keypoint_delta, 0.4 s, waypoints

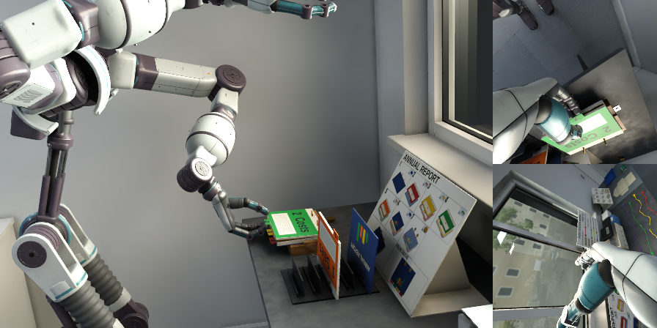R 127 3 1205, 92 1 38, 34 41 -84, 119, tips 21 -14 152, 30 130 154, 6 130 155. L -16 670 1655, 97 23 4, 22 -97 11, 22, tips 21 -37 153, 34 -79 155, 10 -81 154. Base. Camera 740, -3 28 96, 100 10 0

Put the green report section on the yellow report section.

R500500500t500500500 L466482484498507517500497512t500500500i500500500m499502499
